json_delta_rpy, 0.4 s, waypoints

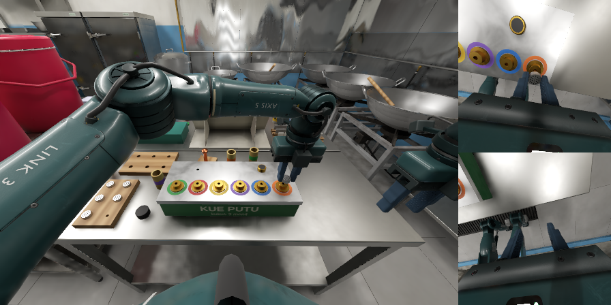R 296 -341 195, -1 0 -100, 0 -100 0, 50. L 414 -157 149, 0 1 -100, 0 -100 -1, 25. Base. Head 1 38. Camera 116 1 467, 79 1 -62, 1 -100 0

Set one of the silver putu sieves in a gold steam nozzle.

{"right": {"position": {"x": -0.1, "y": 0.0, "z": -0.2}}, "left": {"position": {"x": 1.9, "y": 0.0, "z": -1.0}, "rotation": {"roll": -0.1, "pitch": -0.2, "yaw": 0.0}, "grip": 0.00}}
